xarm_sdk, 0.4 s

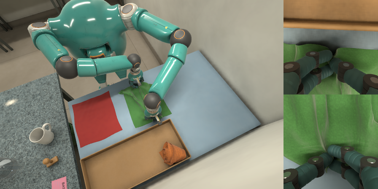R 329 182 31, 1 -3 -100, 14 -99 3, 0, tips 0 -6 145, 12 4 147, -12 4 146. L 563 223 32, 0 4 -100, 15 -99 -4, 0, tips 0 7 146, 12 -6 147, -12 -3 147. Base. Camera 804 137 833, -44 7 -89, 25 97 -5
right.set_servo_cartesian([329.3, 181.6, 31.1, 178.4, -0.3, 8.2])
right.set_gripper_position(0)
right.move_thumb(0.0, -6.2, 144.8)
right.move_index(11.5, 3.9, 146.6)
right.move_middle(-11.5, 3.7, 146.1)
left.set_servo_cartesian([563.2, 223.2, 31.7, -177.8, 0.0, 8.6])
left.set_gripper_position(0)
left.move_thumb(0.0, 6.9, 145.6)
left.move_index(11.5, -6.2, 147.4)
left.move_middle(-11.5, -2.7, 146.7)
base.move(0.0, 0.0, 0.0)

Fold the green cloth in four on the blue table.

right.set_servo_cartesian([328.5, 181.0, 45.4, 178.3, -0.2, 8.2])
right.move_thumb(0.0, 9.3, 137.0)
right.move_index(11.5, -9.3, 140.4)
right.move_middle(-11.5, -8.1, 140.2)
left.set_servo_cartesian([563.1, 223.3, 45.4, -177.8, 0.1, 8.7])
left.move_thumb(0.0, -11.3, 135.7)
left.move_index(11.5, 10.0, 140.0)
left.move_middle(-11.5, 11.6, 139.2)
base.move(-0.1, 0.1, 0.0)
